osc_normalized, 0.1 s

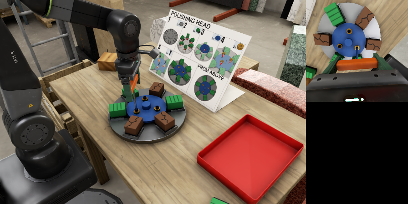R 394 -61 150, 0 -1 -100, -75 -66 0, 95. Base. Camera 66 -642 631, 44 63 -64, 79 -61 -6

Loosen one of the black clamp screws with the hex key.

[0.002, -0.001, 0.004, 0.003, 0.004, 0.329, -0.55, 0.000, 0.000, 0.000]
